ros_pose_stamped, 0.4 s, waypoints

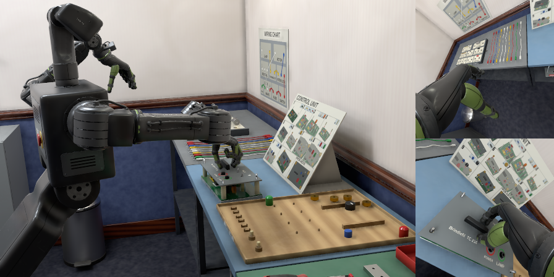R 530 63 82, 3 -5 -100, 99 -16 3, 31, tips 15 24 124, 24 70 126, 7 70 125, -10 40 66, -21 40 59. L 300 501 321, -1 0 -100, -94 -35 1, 96, tips 15 12 123, 21 -106 124, 4 -106 125, -13 -107 122, -28 -104 102. Base. Camera -176 -1339 579, 40 88 -25, 90 -42 -5
right_pose: {position: {x: 0.5295, y: 0.0635, z: 0.0825}, orientation: {x: 0.760, y: 0.649, z: -0.005, w: 0.027}}
right_gripper: {position: 0.0306}
right_thumb: {thumb_x: 0.0151, thumb_y: 0.0240, thumb_z: 0.1243}
right_index: {index_x: 0.0239, index_y: 0.0696, index_z: 0.1255}
right_middle: {middle_x: 0.0066, middle_y: 0.0695, middle_z: 0.1253}
right_ring: {ring_x: -0.0100, ring_y: 0.0402, ring_z: 0.0658}
right_little: {little_x: -0.0212, little_y: 0.0398, little_z: 0.0589}
left_pose: {position: {x: 0.3001, y: 0.5010, z: 0.3209}, orientation: {x: 0.820, y: -0.572, z: -0.001, w: 0.003}}
left_gripper: {position: 0.0960}
left_thumb: {thumb_x: 0.0151, thumb_y: 0.0120, thumb_z: 0.1231}
left_index: {index_x: 0.0211, index_y: -0.1057, index_z: 0.1242}
left_middle: {middle_x: 0.0040, middle_y: -0.1062, middle_z: 0.1253}
left_ring: {ring_x: -0.0125, ring_y: -0.1069, ring_z: 0.1215}
left_little: {little_x: -0.0281, little_y: -0.1044, little_z: 0.1022}
base: {forward: 0.0000, left: 0.0000, turn_left: 0.000}

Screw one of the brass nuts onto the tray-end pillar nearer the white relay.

right_pose: {position: {x: 0.5374, y: 0.0518, z: 0.1210}, orientation: {x: 0.757, y: 0.652, z: -0.002, w: 0.025}}
right_gripper: {position: 0.0339}
right_thumb: {thumb_x: 0.0152, thumb_y: 0.0210, thumb_z: 0.1243}
right_index: {index_x: 0.0239, index_y: 0.0726, index_z: 0.1255}
right_middle: {middle_x: 0.0066, middle_y: 0.0725, middle_z: 0.1253}
right_ring: {ring_x: -0.0100, ring_y: 0.0403, ring_z: 0.0661}
right_little: {little_x: -0.0213, little_y: 0.0388, little_z: 0.0598}
left_pose: {position: {x: 0.3002, y: 0.5009, z: 0.3209}, orientation: {x: 0.820, y: -0.572, z: -0.001, w: 0.003}}
base: {forward: 0.0002, left: 0.0001, turn_left: 0.000}
